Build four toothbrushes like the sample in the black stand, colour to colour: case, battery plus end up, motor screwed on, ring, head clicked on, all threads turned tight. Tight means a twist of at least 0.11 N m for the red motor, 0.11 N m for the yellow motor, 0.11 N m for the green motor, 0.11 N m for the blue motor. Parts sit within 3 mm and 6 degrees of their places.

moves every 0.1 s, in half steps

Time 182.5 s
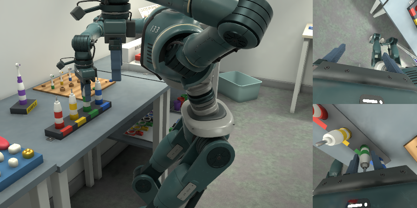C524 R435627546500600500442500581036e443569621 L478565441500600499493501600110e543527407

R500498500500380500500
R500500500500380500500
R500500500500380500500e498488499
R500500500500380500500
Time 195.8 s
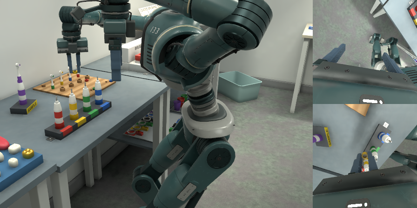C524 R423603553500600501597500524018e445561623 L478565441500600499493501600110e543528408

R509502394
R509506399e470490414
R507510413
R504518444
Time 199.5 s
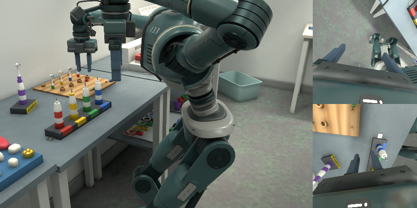C524 R428608575500600500600500490033e461564644 L478565441500600500493500600110e543528407

R505524605500526500500
R505534602501524498500
R506544597501524498500
R503556588500522500500
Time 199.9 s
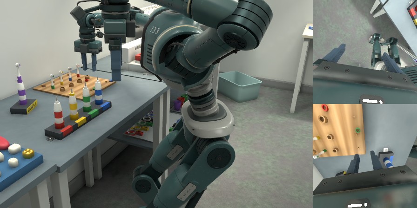C524 R430616600501600500595499470033e478566656 L478565441500600500493500600110e543528407

R502570577502520501500
R503582557503518500500
R501584537500514500500
R501568518500508500500
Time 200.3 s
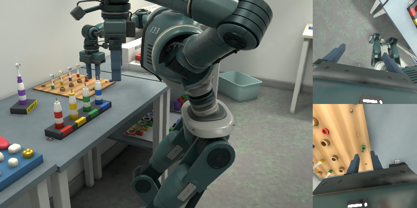C524 R431630611501600500591499458033e487569660 L478565441500600500493500600110e543528407

R502546507
R500524500
hold
hold
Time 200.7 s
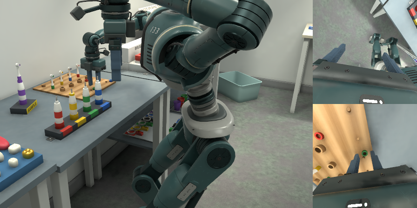C524 R431639613501600500590499456033e487570660 L478565441500600499493501600110e543528407

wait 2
R500510500
R500518500
R500520500
R498514499e497498500
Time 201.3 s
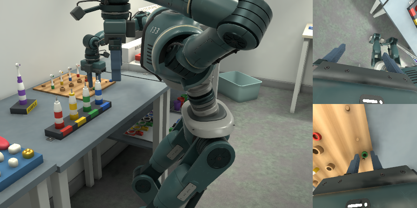C524 R431641613501600500590499456033e487571660 L478565441500600499493501600110e543528407

R500508500e496494499
hold
hold
R500500500500500500480
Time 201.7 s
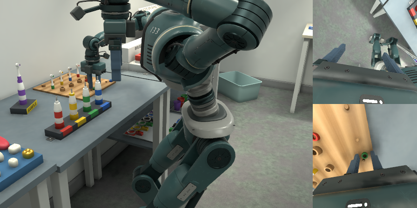C524 R430643613501600500590499456033e486570659 L478565441500600499493500600110e543528408

hold
hold
hold
hold
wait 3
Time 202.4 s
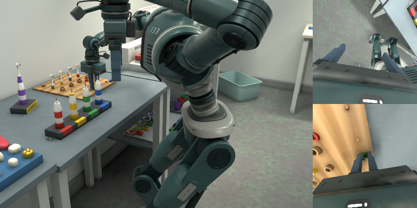C524 R430643613501600500590499456017e486570659 L478565441500600499493501600110e543528408

R500474500
R500446497500498500500
R501418486500490500500
R503404474500482500500
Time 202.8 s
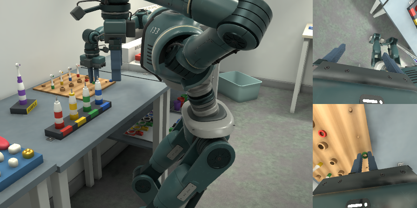C524 R431632612500600500591500459017e487568660 L478565441500600499493501600110e543528408

R503402458500478500500
R504408441500474500500
R506422423500472500500
R506436410498470499500
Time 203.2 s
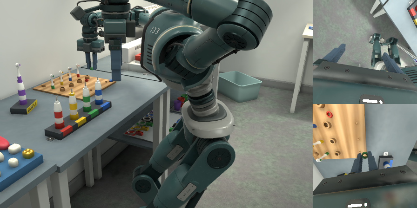C524 R431613600500600500597500477017e480565657 L478565441500600499493501600110e543528408

R505450401500468497500e423482455
R506464397500470500500e419482444
R509476391500470500500e418486436
R508484388500470500500e418490426
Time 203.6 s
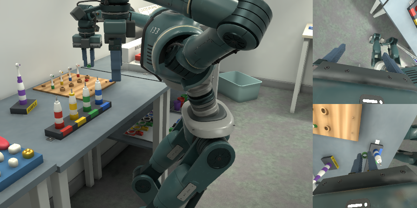C524 R433604578500600501600500500017e462562645 L478565441500600499493501600110e543528408

R507492387498472499500e425486421
R507498390497474500500e433488415
R506502397499478502500e442496417
R506510407499482502500
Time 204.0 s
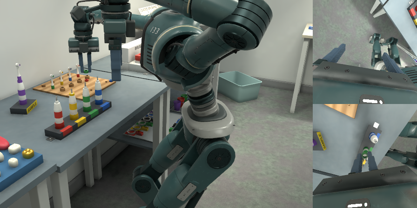C524 R434603555500600501598500519017e447559627 L478565441500600499493501600110e543528408

R502520440500490500500
R501526473498496499500
R501518493
hold
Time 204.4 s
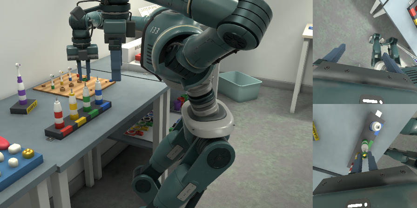C524 R434607546500600500597500524017e443562620 L478565441500600499493501600110e543528407

hold
hold
R500512503
R500522503
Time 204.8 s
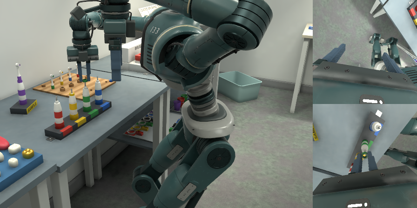C524 R435609546501600500597499524017e443562620 L478565441500600499493500600110e543528407

R500524500
R498520499
R500518500
R500514500
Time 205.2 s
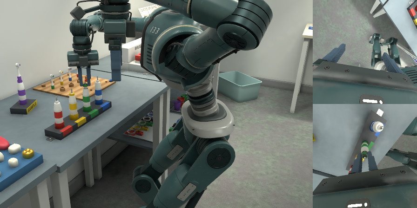C524 R434613546501600500597499524017e443564620 L478565441500600499493500600110e543528407

R500508500
hold
hold
hold
R500504500
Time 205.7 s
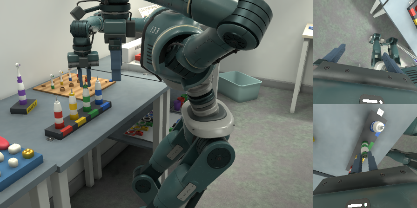C524 R434614546500600500597500524017e443565621 L478565441500600499493500600110e543528407

R500508500502500501511
hold
hold
hold
R500498500
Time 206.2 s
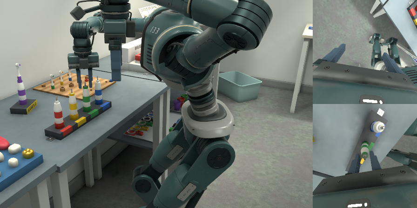C524 R434615546500600501597500524028e443565620 L478565441500600499493500600110e543528407

R500480500
R499460504
R495460522500502500500
R491470546498504499500
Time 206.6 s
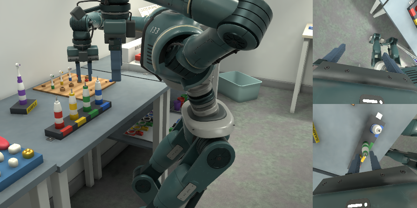C524 R434608549500600501597500523028e444562622 L478565441500600500493500600110e543528407

R485484575498508499500
R480492597500510500500
R478498606500512500500
R478500606500516500505
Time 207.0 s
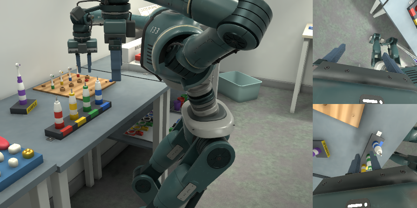C524 R430606570500600499599500515028e454563637 L478565441500600500493500600110e543528407

R480502605502516501500
R478504606503516500500
R478506606501518498500
R478508606500518500500
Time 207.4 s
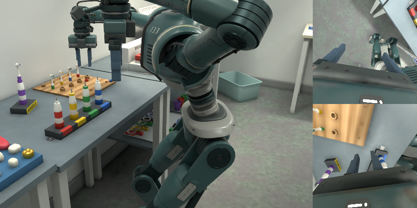C524 R426607590501600500600499504033e468564650 L478565441500600500493500600110e543528407

R478512603502518501500
R478516603502518501500
R478520603500516500500
R479524602500516500500
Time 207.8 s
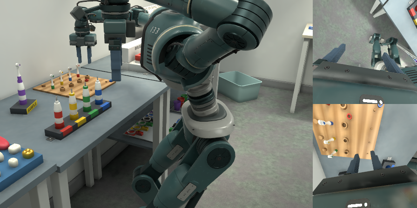C524 R421611615500600499599500489033e480565657 L478565441500600500493500600110e543528407

R481534600501516498500
R482542596502516501500
R481554587502516501500
R484566577500514500500
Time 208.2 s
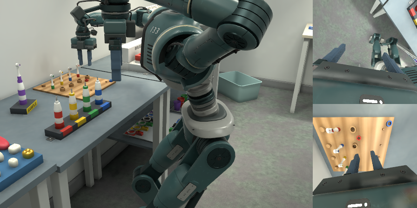C524 R417621635500600500597499478033e487567660 L478565441500600500493500600110e543528407

R488578560500512500500e503506503
R491582539502510501500e498508499
R495568519e494508498
R498548506
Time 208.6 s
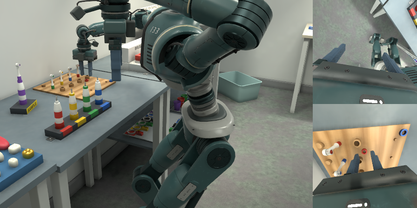C524 R415637642501600500596499472033e487568660 L478565441500600499493501600110e543528407

R499524502
hold
hold
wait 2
R498508499
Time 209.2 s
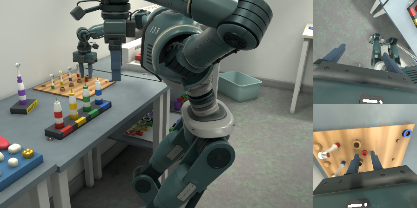C524 R415639642500600500596500472033e487569660 L478565441500600499493500600110e543528407

R498518499
R498520499
R500514500
R500508500
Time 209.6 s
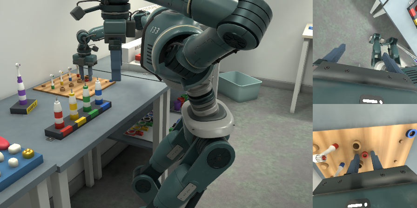C524 R415642642500600500596500472033e486570659 L478565441500600499493500600110e543528407

hold
R500500500
R500500500500500500480
hold
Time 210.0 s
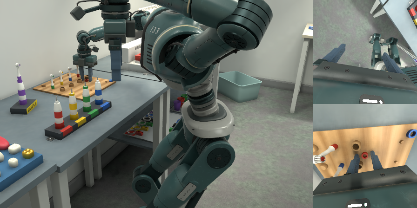C524 R415643642500600500596500472032e486570659 L478565441500600499493500600110e543528407

hold
hold
hold
hold
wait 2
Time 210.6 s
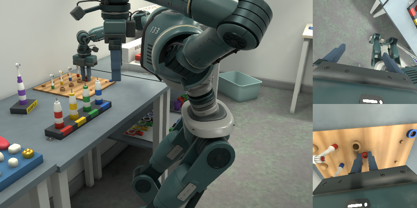C524 R415643642500600500596500472018e486570659 L478565441500600499493500600110e543528407

R501474498
R501448493500498500500
R500422477500496500500
R500410459500494500500
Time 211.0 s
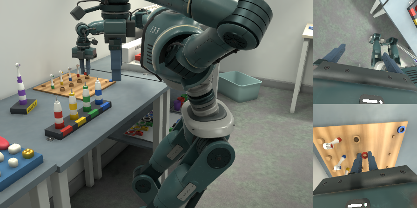C524 R415630639500600500597500474018e487568660 L478565441500600499493501600110e543528407

R501412439500492500500
R501424423498490499500
R501438410498488499500
R503448402500488500500
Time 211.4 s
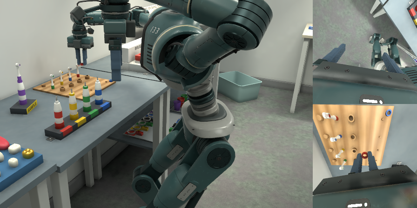C524 R415615622500600500598500482018e482566658 L478565441500600499493501600110e543528407

R503458397501488498500e449488477
R500466395500488500500e443488472
R500472392498488499500e442490463
R501478390498486499500e439492458
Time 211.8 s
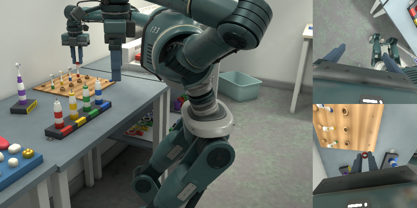C524 R416607599500600500600500491018e470564652 L478565441500600499493501600110e543527407

R501480390500486500500e437488451
R503484389500486500500
R503486389500486500500
R503490389497486500500
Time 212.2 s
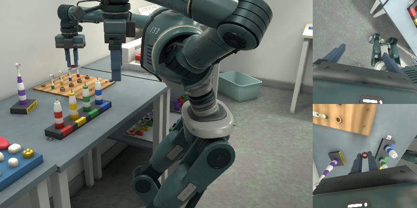C524 R416604575500600501600500502018e456561639 L478565441500600499493501600110e543528408

R500492389497486500500
R500494389500486500500
R503496389500488500500
R503498389499488502500
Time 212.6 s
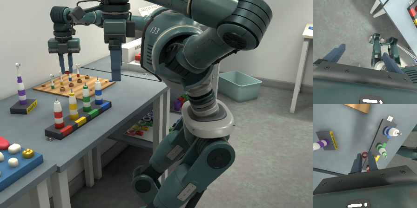C524 R416603554500600501599500510018e444560622 L478565441500600499493501600110e543528408

R503500389499488502500
R501500390500488500500
R501502388500488500500
R501502390499490502500
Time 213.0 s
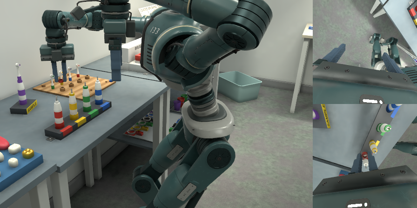C524 R416603527500600501598500520018e437559601 L478565441500600499493501600110e543528408

R502506396499492502500
R502510409500494500500
R501518439500496500500
R500524472
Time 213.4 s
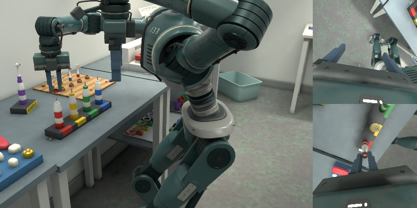C524 R416606510500600501597500524018e436559582 L478565441500600499493501600110e543528408

R501518493497498500500
R500506500
hold
hold
R499510502
